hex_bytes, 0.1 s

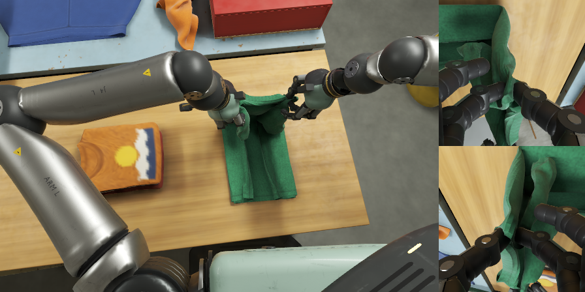R 197 719 352, -37 91 21, 11 27 -96, 1, tips 0 -10 146, 23 29 146, 0 8 147, -23 30 147. L 40 718 332, 26 92 29, -11 -27 96, 1, tips 0 8 145, 23 -29 146, 0 -11 146, -23 -29 147. Base. Camera 913, 1 95 30, 100 -1 0

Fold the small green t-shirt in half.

800800800800800800FFF800800800800800800800800800800800800800800800800800800FFF800800800800800800800800800800800800800800800
